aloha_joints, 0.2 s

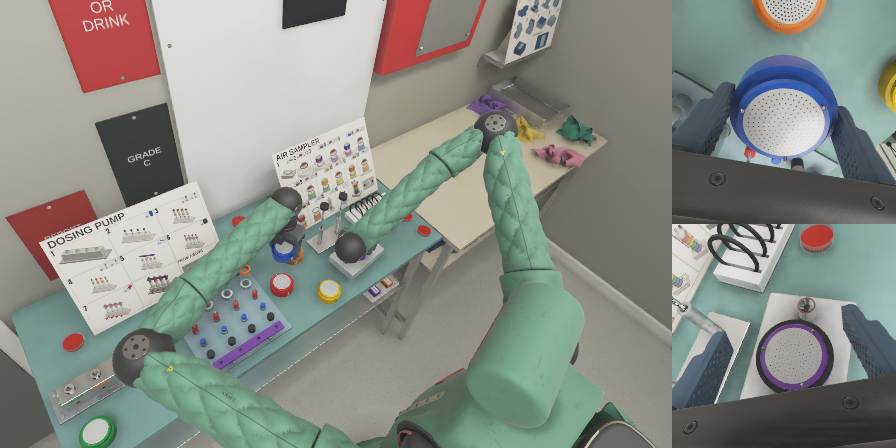R joints 120 34 -133 129 -112 101 153, 651 -256 120, 37 -69 -62, -88 -47 0, 88. L joints 87 27 -84 102 87 -94 6, 747 -14 128, 0 0 -100, -93 -37 0, 75. Torso joints 630. Base. Camera 129 460 1152, 44 -49 -75, -64 -76 12
[1.515, 0.474, -1.472, 1.784, 1.525, -1.648, 0.111, 0.68, 2.087, 0.587, -2.327, 2.256, -1.953, 1.759, 2.664, 0.80, 0.630, 0.000, 0.000, 0.000]

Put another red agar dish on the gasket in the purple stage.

[1.516, 0.474, -1.472, 1.782, 1.526, -1.649, 0.110, 0.62, 2.167, 0.687, -2.301, 2.288, -1.947, 1.659, 2.489, 0.63, 0.630, 0.000, 0.000, 0.000]
